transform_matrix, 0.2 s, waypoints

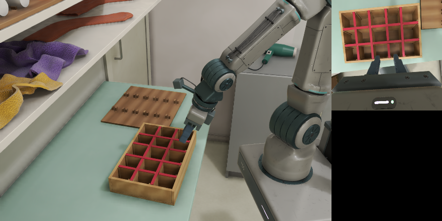R 376 -48 989, 35 -16 -92, -40 -92 1, 36. Base. Camera 523 726 1561, -10 -84 -53, -99 12 -1
matrix: 0.848 -0.399 0.348 0.376 -0.366 -0.917 -0.158 -0.048 0.382 0.006 -0.924 0.989; gripper: 0.036
base: 0.000 0.000 0.000

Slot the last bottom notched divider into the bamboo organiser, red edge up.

done
